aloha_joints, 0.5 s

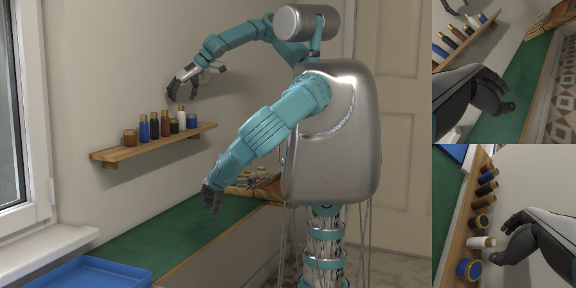R joints -35 147 50 107 89 -46 27, 539 -157 434, 24 -29 -93, 76 65 0, 55, tips 15 12 124, 21 82 125, 4 82 125. L joints 71 77 -109 129 24 -12 35, 344 199 143, 15 -21 -97, -56 79 -26, 26, tips 15 -27 124, 21 -67 125, 4 -68 125. Torso joints 339. Base. Camera -33 1699 678, 23 -95 -21, -97 -23 -1
[1.231, 1.352, -1.900, 2.259, 0.417, -0.206, 0.611, 0.27, 0.015, -0.027, 0.124, 0.021, -0.067, 0.125, 0.004, -0.068, 0.125, -0.618, 2.563, 0.879, 1.875, 1.551, -0.795, 0.469, 0.58, 0.015, 0.012, 0.124, 0.021, 0.082, 0.125, 0.004, 0.082, 0.125, 0.339, 0.000, 0.000, 0.000]

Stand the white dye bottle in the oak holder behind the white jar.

[1.231, 1.352, -1.900, 2.259, 0.417, -0.206, 0.611, 0.27, 0.015, -0.026, 0.124, 0.021, -0.067, 0.125, 0.004, -0.067, 0.125, -0.650, 2.551, 0.907, 1.875, 1.518, -0.811, 0.479, 0.45, 0.015, 0.018, 0.124, 0.021, 0.077, 0.125, 0.004, 0.077, 0.125, 0.339, 0.000, 0.000, 0.000]
